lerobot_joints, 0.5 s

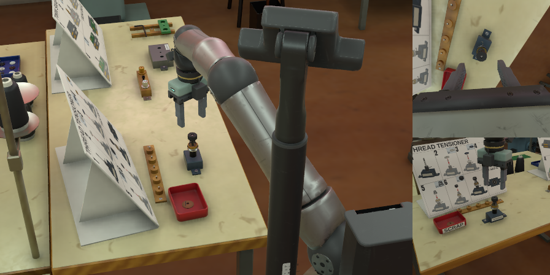R joints -38 42 -36 74 25 71 153, 626 180 154, 1 0 -100, 47 -88 0, 59. Torso joints 468. Camera -857 427 1143, 80 -15 -57, -20 -98 -2
{"j1.pos": -38.1, "j2.pos": 42.5, "j3.pos": -36.1, "j4.pos": 73.7, "j5.pos": 24.8, "j6.pos": 71.2, "j7.pos": 153.5, "grip.pos": 54, "t1.pos": 468.2}

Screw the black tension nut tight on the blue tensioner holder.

{"j1.pos": -37.5, "j2.pos": 40.4, "j3.pos": -36.9, "j4.pos": 68.0, "j5.pos": 23.4, "j6.pos": 78.5, "j7.pos": 154.9, "grip.pos": 54, "t1.pos": 468.1}
